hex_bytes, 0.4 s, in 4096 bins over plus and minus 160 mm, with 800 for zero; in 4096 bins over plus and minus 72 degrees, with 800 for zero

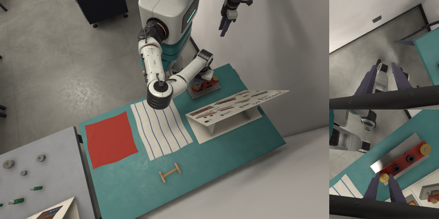R 162 831 456, 0 100 0, 94 0 -35, 27. L 351 779 831, -1 100 0, 7 0 -100, 46. Base. Camera 1758, -2 94 35, 100 2 0

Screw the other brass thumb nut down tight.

7FC7FD8047FF800847ABA800800800800800800A3A800800800
